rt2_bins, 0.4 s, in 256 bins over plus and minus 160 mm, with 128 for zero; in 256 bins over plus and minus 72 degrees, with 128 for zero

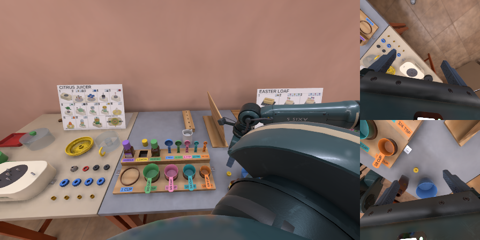R 197 -436 132, -1 0 -100, 31 -95 0, 106. L 420 332 401, -1 0 -100, 0 100 0, 110. Base. Head -40 38. Camera 96 -55 566, 61 -50 -61, -64 -77 0

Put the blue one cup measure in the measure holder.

0 68 104 116 128 127 159 8 128 128 128 128 128 128 0 128 128 128 128 128
